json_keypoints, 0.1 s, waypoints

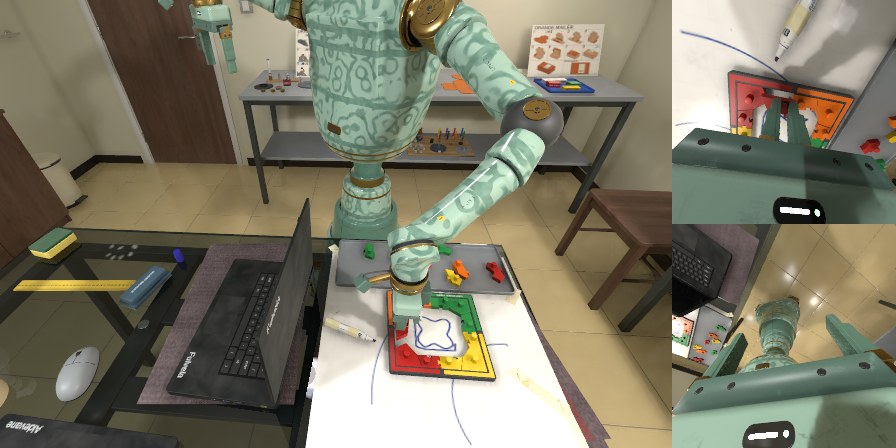R 387 -144 1207, 0 0 -100, 0 -100 0, 110. L 384 483 809, 0 -1 -100, -73 -69 1, 11. Base. Camera 734 708 1390, -49 -60 -63, -76 65 -3
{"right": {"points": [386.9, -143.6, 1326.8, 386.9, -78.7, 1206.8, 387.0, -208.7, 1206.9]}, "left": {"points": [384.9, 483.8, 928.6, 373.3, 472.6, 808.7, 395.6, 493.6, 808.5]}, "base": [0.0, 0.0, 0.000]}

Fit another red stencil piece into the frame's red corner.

{"right": {"points": [385.7, -143.7, 1327.3, 385.6, -78.7, 1207.3, 385.6, -208.7, 1207.3]}, "left": {"points": [384.0, 483.1, 912.6, 374.6, 474.3, 792.5, 394.0, 492.8, 792.6]}, "base": [-0.4, 0.2, 0.001]}
